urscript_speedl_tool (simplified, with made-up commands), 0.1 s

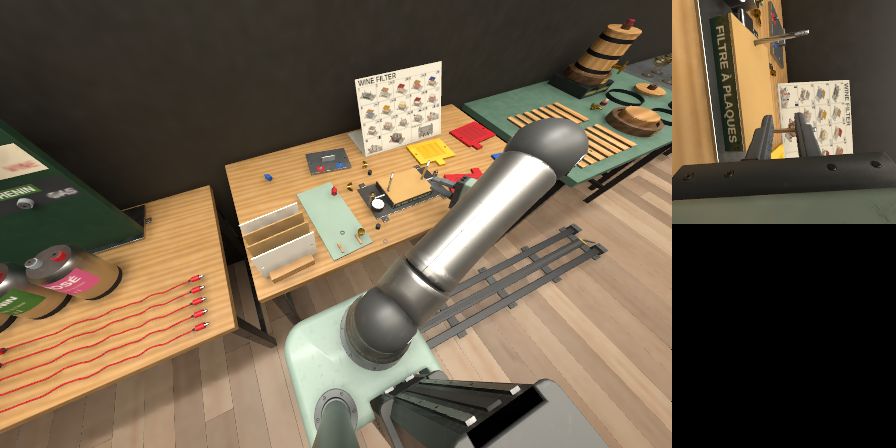R 352 577 558, -69 19 70, -8 -98 19, 24. Base. Camera 676, 0 83 56, 100 0 0

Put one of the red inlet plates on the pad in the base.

speedl(in_tool([0.000, 0.000, 0.000, 0.00, 0.00, 0.00]), a=5)
rq_move(199)
set_base([0.000, -0.212, 0.00])
